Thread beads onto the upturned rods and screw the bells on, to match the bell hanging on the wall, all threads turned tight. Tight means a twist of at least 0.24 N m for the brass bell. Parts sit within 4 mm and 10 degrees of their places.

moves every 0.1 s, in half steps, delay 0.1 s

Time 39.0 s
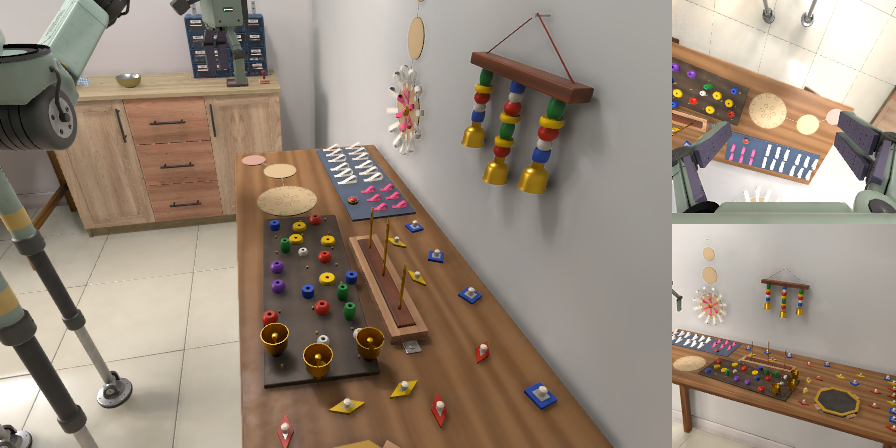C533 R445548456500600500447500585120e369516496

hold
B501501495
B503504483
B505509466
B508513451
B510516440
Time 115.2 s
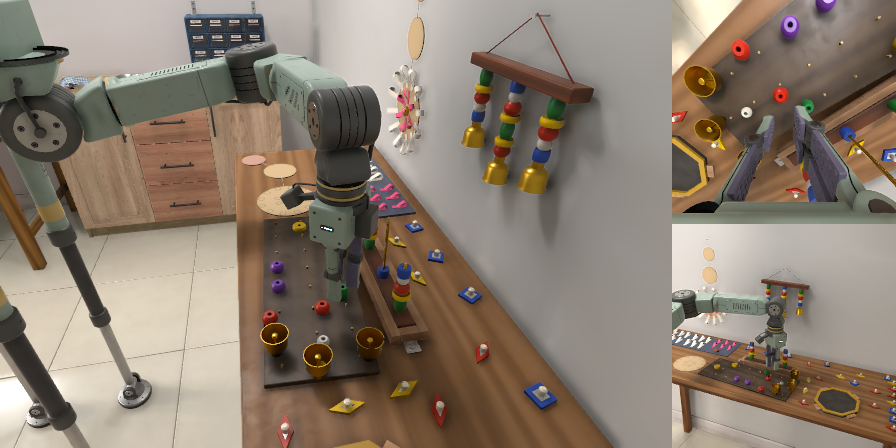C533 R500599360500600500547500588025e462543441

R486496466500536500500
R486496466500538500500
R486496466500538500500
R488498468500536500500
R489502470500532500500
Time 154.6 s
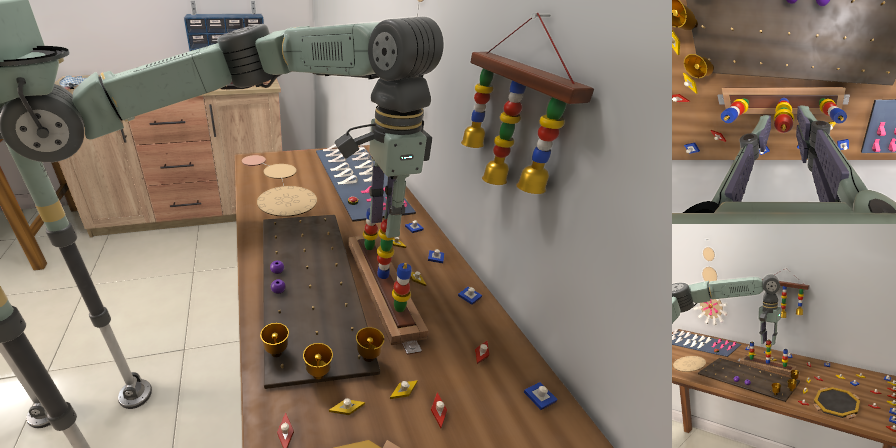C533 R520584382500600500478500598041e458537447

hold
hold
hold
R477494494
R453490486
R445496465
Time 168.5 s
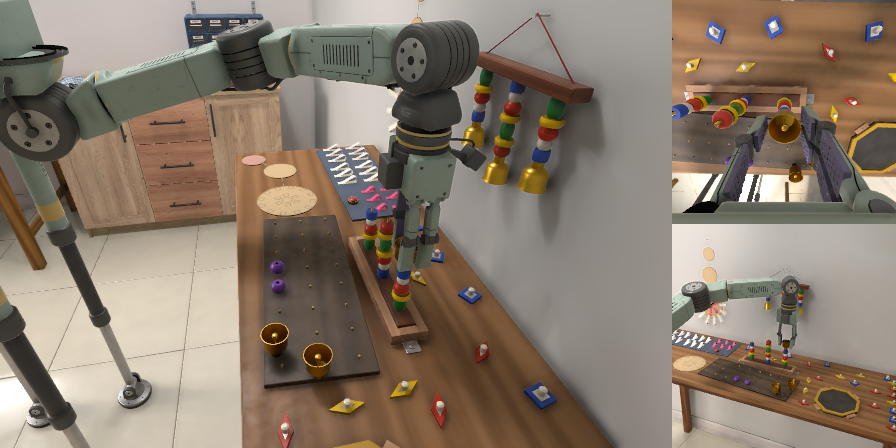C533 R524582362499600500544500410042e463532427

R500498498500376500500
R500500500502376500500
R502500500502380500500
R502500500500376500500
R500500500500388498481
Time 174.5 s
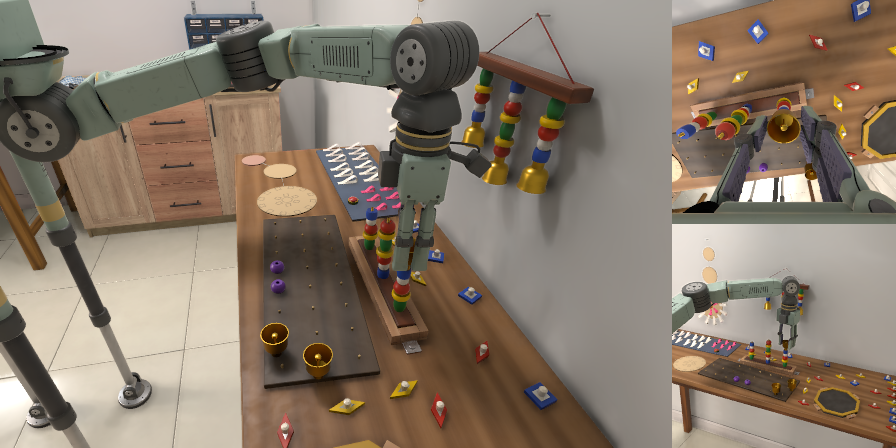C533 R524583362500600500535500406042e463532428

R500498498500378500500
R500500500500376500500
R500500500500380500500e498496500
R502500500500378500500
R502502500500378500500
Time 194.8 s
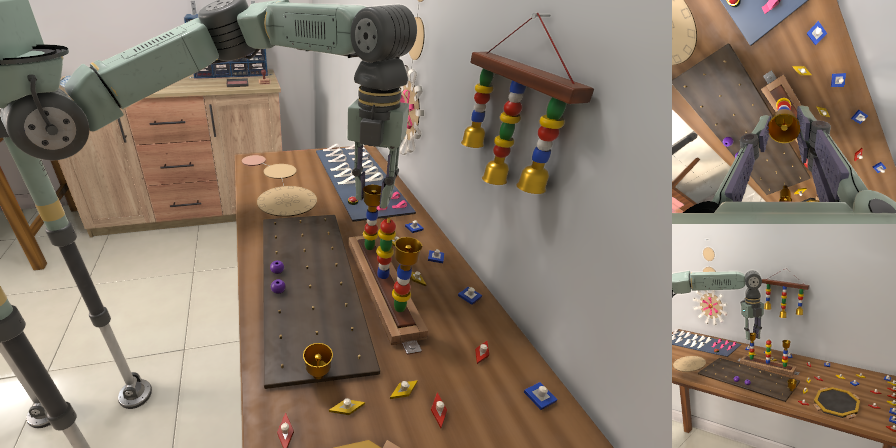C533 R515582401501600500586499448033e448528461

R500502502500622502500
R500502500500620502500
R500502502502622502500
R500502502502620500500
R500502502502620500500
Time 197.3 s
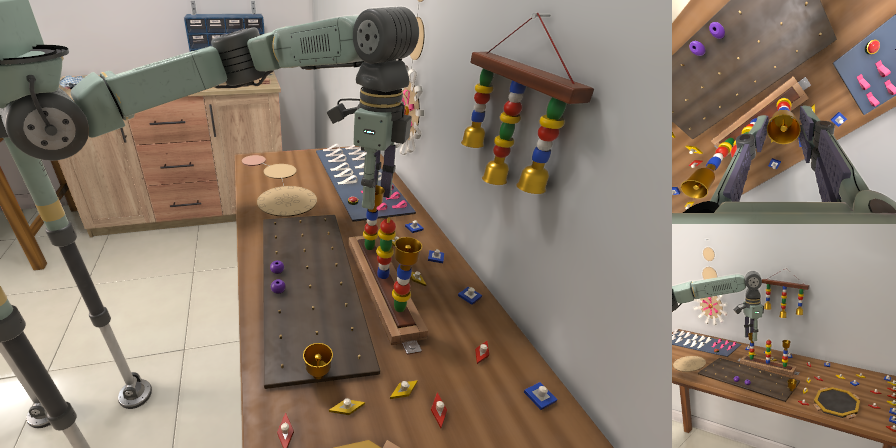C533 R515582401500600500510500599042e451539462

R500500500500378500500
R500500500500378500500
R502500500500378500500
R500500502500378500500
R500500502500378500500
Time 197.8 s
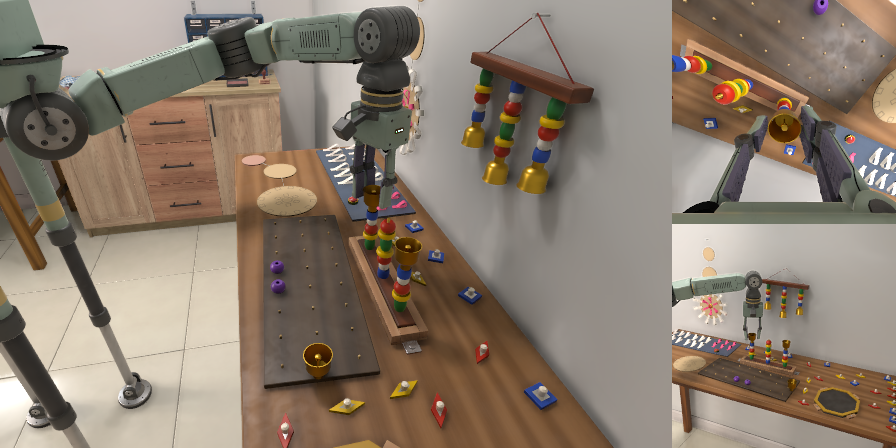C533 R515582401499600500422499563042e450535461

R500498500500376498500
R500500500500376498500
R498500500500378500500
R498500500500378500500
R500500500500380498500
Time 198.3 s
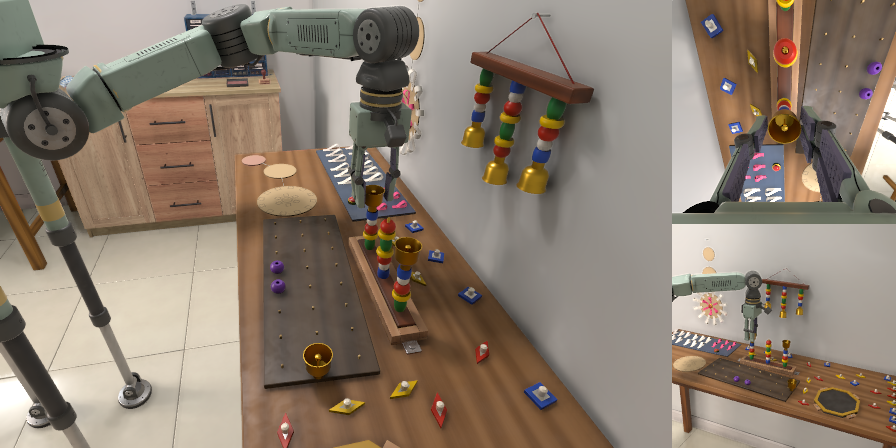C533 R515582401500600500410500457042e448530461

R500500500500376498500
R498500500498378500500
R498500500498378500500e494484499
R500500500500378500500e498502502
R500500500500378500500
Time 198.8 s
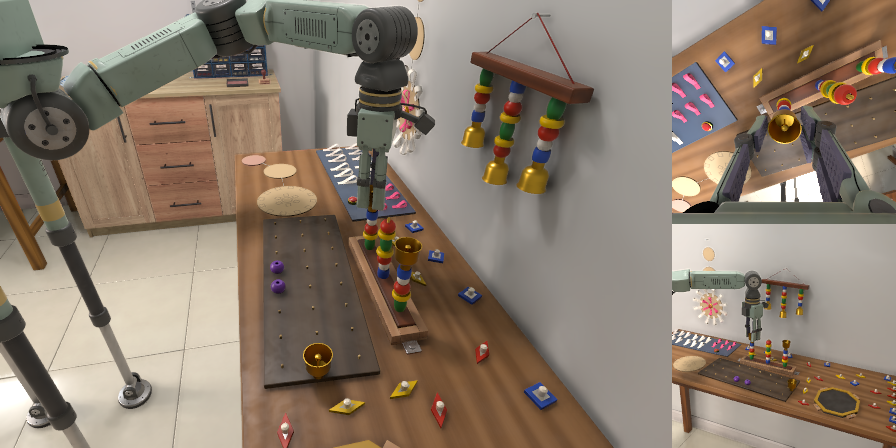C533 R515582401500600500499500400042e447525461

R500500498500376500500e502504500
R500498500500376500500e502504500
R500500498500376500500
R502500500500376500500e502504500
R500500498500376498500
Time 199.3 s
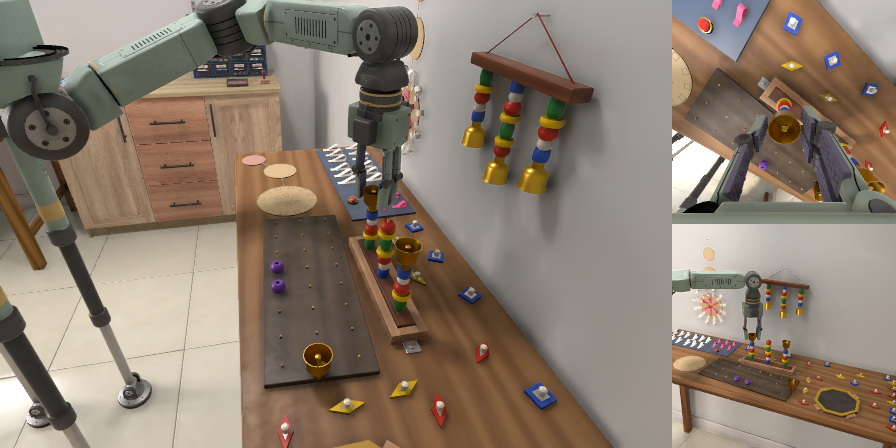C533 R515582401500600500590500456042e447525460

R500502500500376500500
R500498500500378500500e495478493
R502498500500384500481
R500502500500428500500
R500500500500474500500
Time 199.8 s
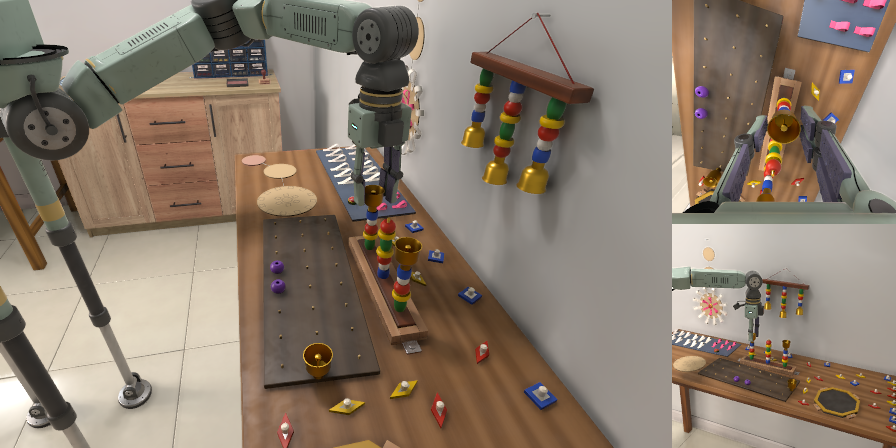C533 R515582401500600501586500552035e446521459

R500500500500496500500
hold
hold
hold
hold
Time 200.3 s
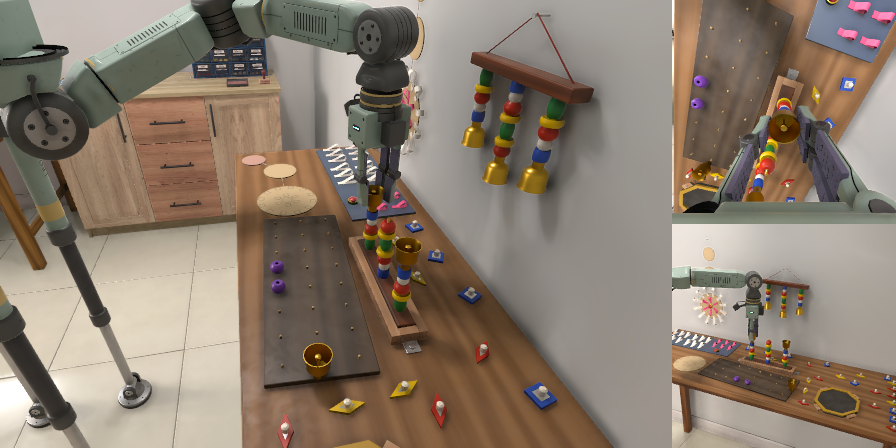C533 R515582401500600500585500552033e446521459

hold
hold
R500500500500550500500
R500500500500600500500
R498500500500620500500
R498500500500622500500
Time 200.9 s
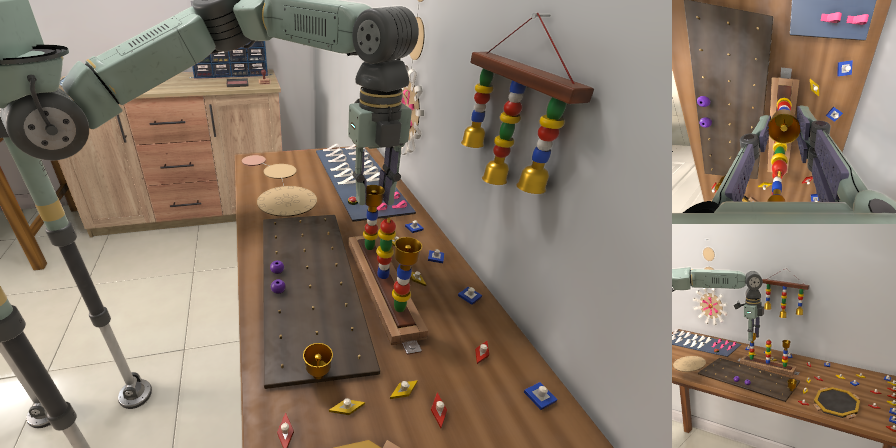C533 R515582401500600500600500497033e447524460

R500500502500620500500
R500500502500620502500
R500500502500622502500
R498500502500622500500
R498500502500622500500
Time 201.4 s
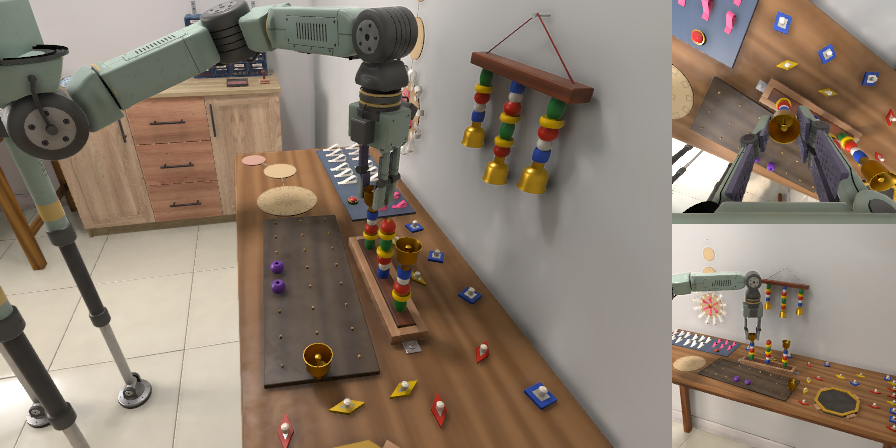C533 R515582401500600500551500414033e448531462

R500500502502622500500
R500500502502624502500
R500500502502622500500
R500500502502622500500e506524501
R502500502502622500500
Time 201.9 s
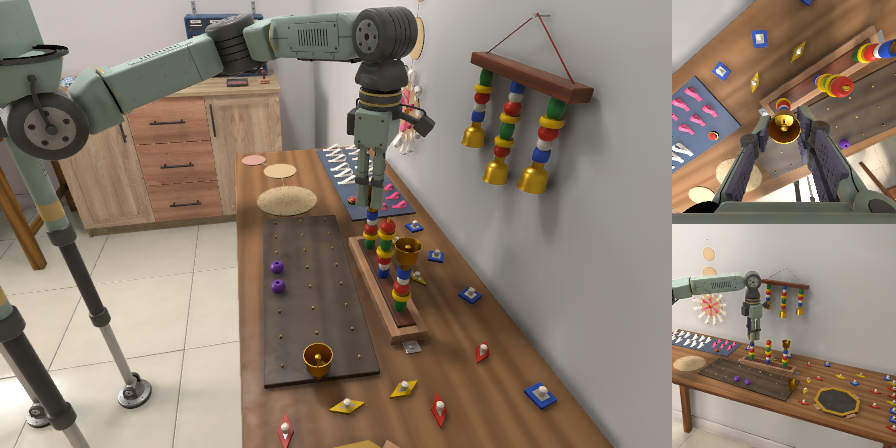C533 R515582401500600500436500424033e449536462

R502500502502620500500
R502500500502622500500
R502500500502624500500e498490498
R500500500500624500500
R500500500500624500500
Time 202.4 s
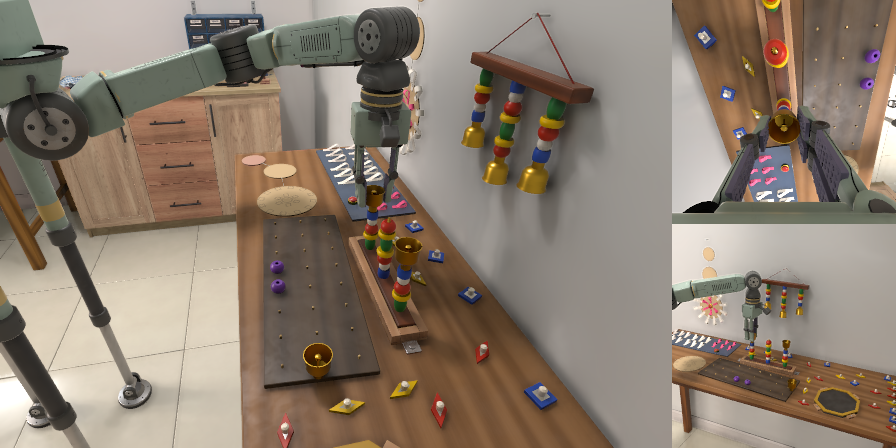C533 R515582401500600500403500523033e450538462

R500500500500622500500
R500500500500622500500e502504500
R500500500500622500500e498484498
R500500500500622500500
R500500500500622500500
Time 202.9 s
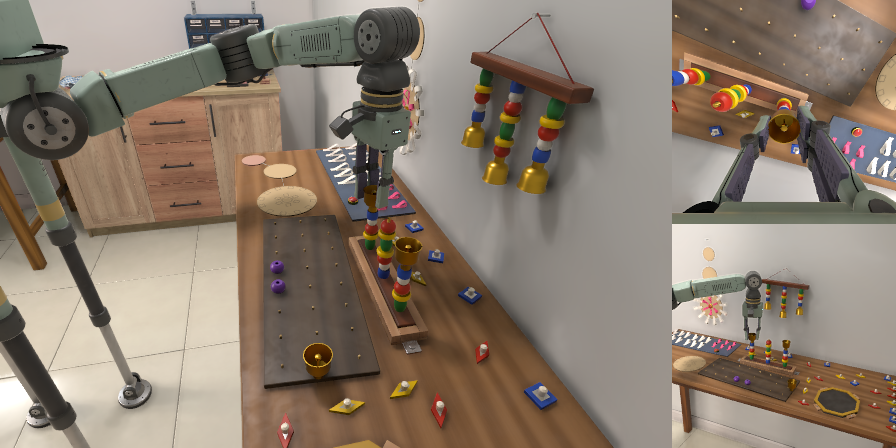C533 R515583401500600500478500598033e450538462

R500500498500624500500
R498500498500614500500
R498500500500574500500
R500500500500520500510
R500500500500456500509
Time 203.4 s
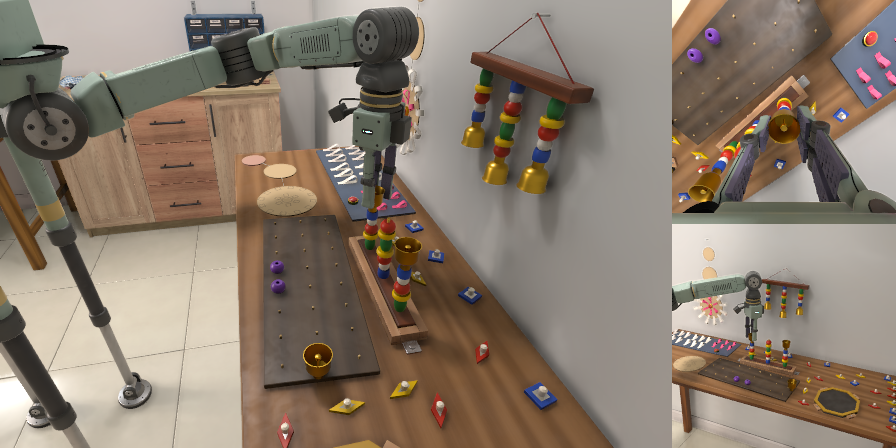C533 R515583401500600500551500586033e451540462

R500500500500406500500
R500500500500382500500
R500500502500376500500
R500500502500378500500
R500498500500376500500
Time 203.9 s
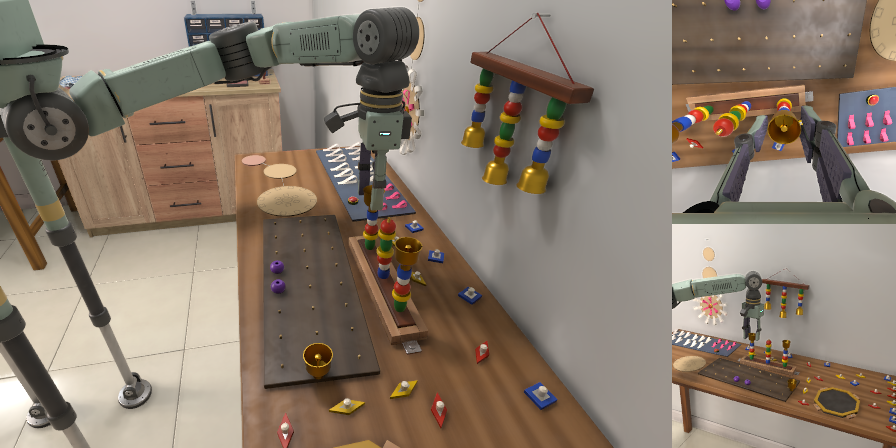C533 R515583401500600501466499594042e450536462

R500500500500378500500
R500500500500378498500
R500500502500378498500
R500500500500376498500
R500500500498376500500
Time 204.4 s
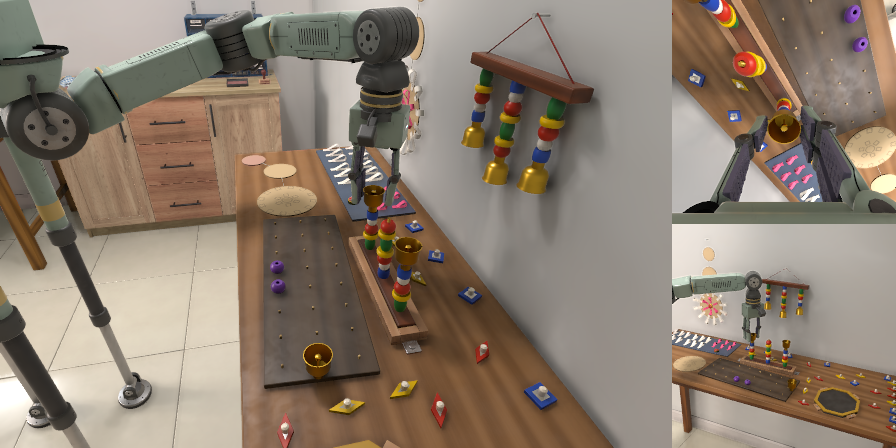C533 R515583401500600501401500511042e449531461

R498500500498376500500
R498498502500378500500
R498500500500380500500
R500500500500380498500
R500500500500376500500e496494501
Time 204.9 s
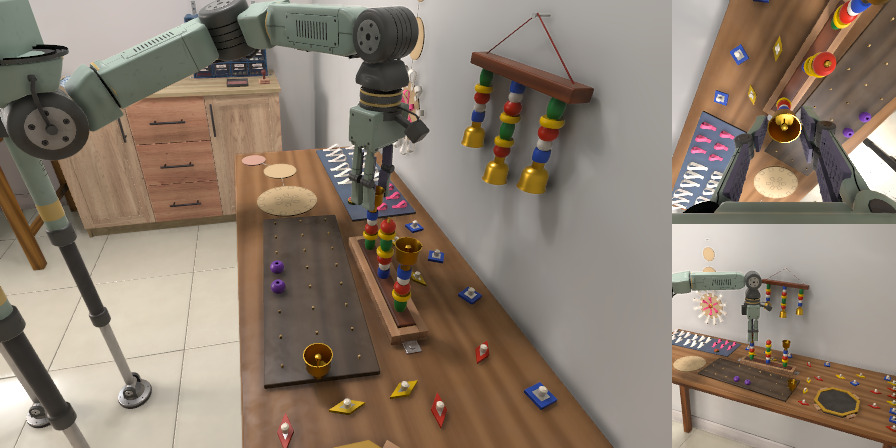C533 R515583401500600500447500415042e447525461

R500498498500376500500
R500500498500380500500e502508502
R500500500500380500500
R500502500500376500500e498494498
R500500500500378498500e500504502
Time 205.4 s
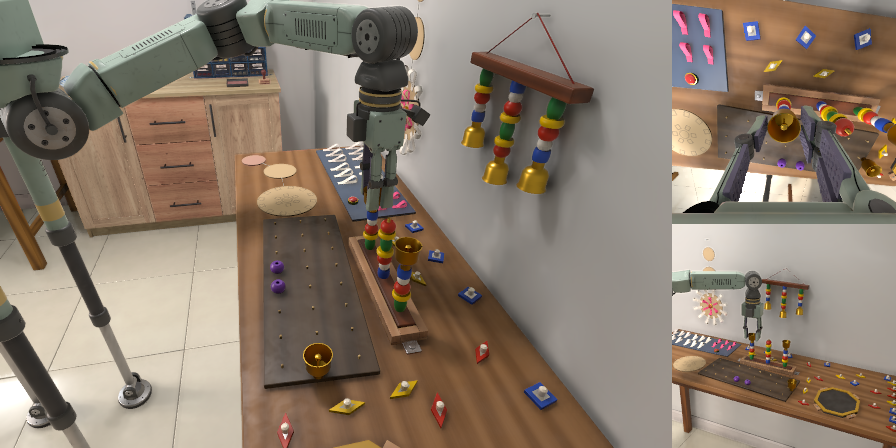C533 R515583401500600500554500416042e447525460

R500500498500376498500
R500500500500380500500e502502500
R502498500500376500500e504506499
R502500500500378500500
R500500500500386500482
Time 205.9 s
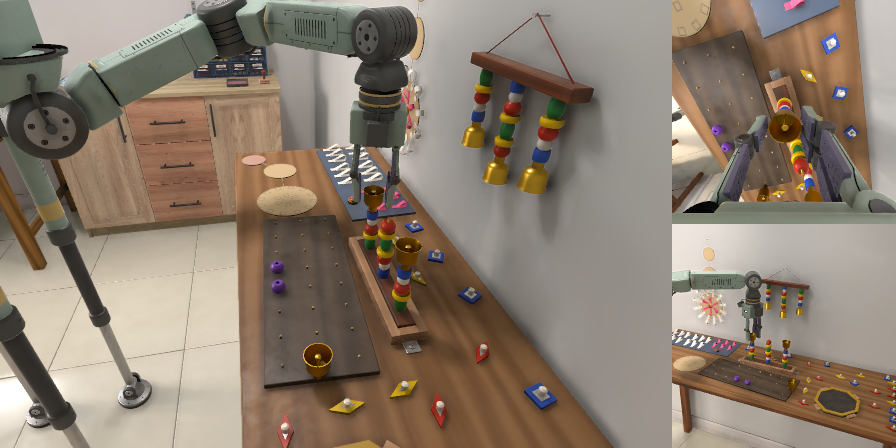C533 R515582401500600501599500512042e447525460

R500500498500428500500
hold
hold
hold
hold
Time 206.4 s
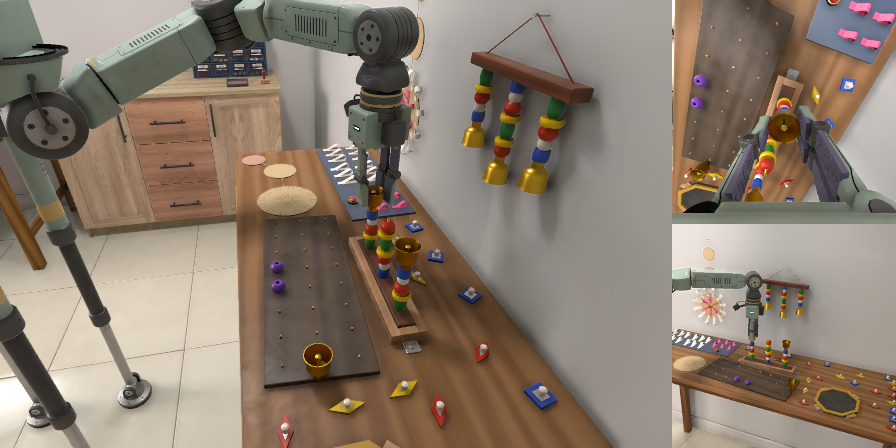C533 R515582401500600501585500553033e447523459

hold
hold
R500500500500550500500
R498500500500598500500
R498500500500620500500
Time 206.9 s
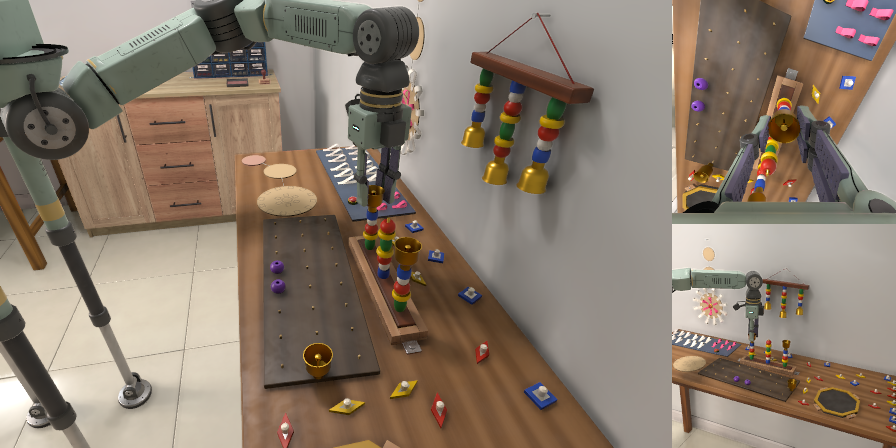C533 R515582401500600501595500531033e447525460

R500500502500622500500e508532509
R500500502500624502500
R500500502500622502500
R498500502500620500500
R498500502500622500500
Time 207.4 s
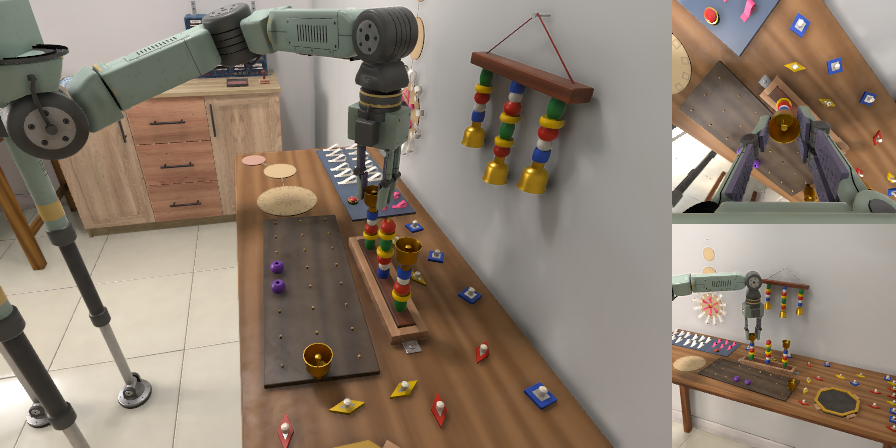C533 R515582401500600500570500429033e448532462

R500500502500624502500
R500500502500624502500
R500500502500622502500
R500500502500622500500
R500500502502624500500
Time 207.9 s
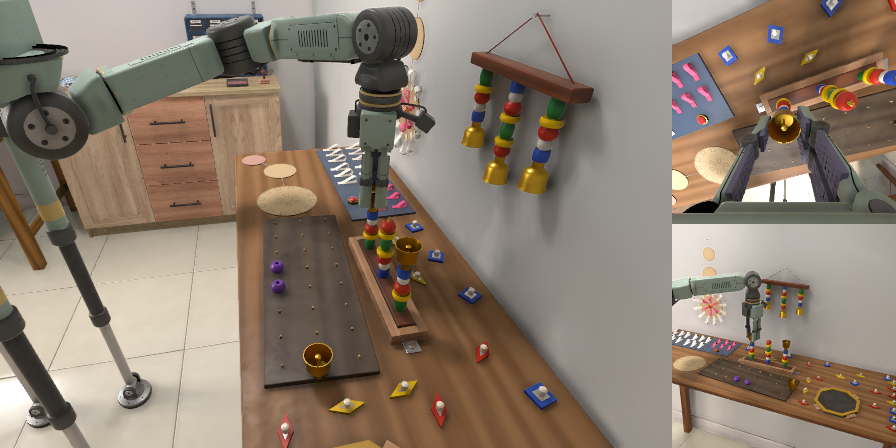C533 R515582401500600500467500406033e450536462

R500500500502626500500
R502500500502626500500
R502500500502624500500e500494498
R502500500500624500500
R500500500500624500500
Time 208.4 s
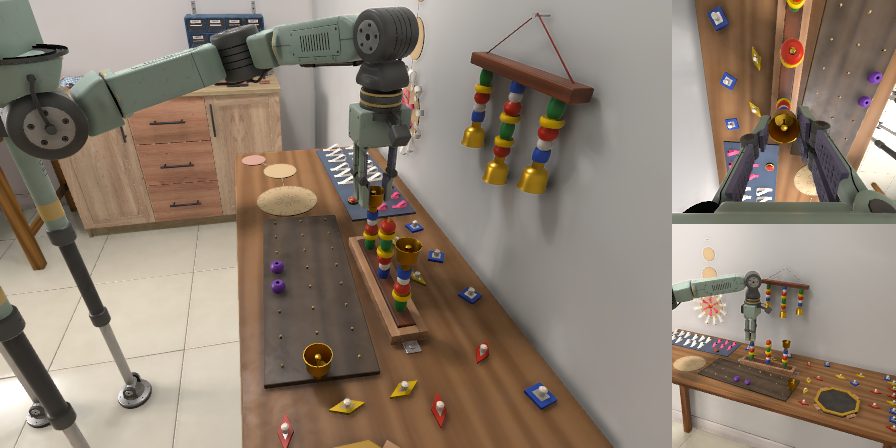C533 R515583401500600500401500490033e450538462

R500500500502622500500
R500500500502622500500e500494498
R500500498500622500500e499484496
R500500500500622502500
R500500498500622502500
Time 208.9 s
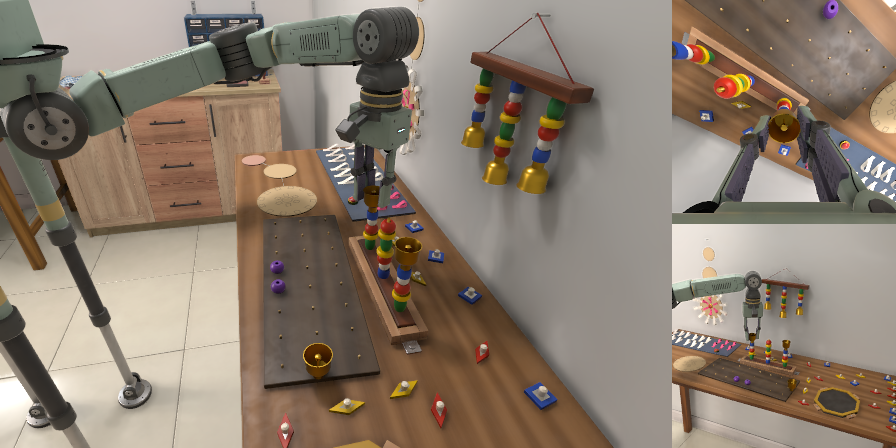C533 R515583401500600500457500590033e450538462

R500500500502624500500
R500500498502622500500
R498500500502614500500
R500500500502574500500
R500500500502522500510
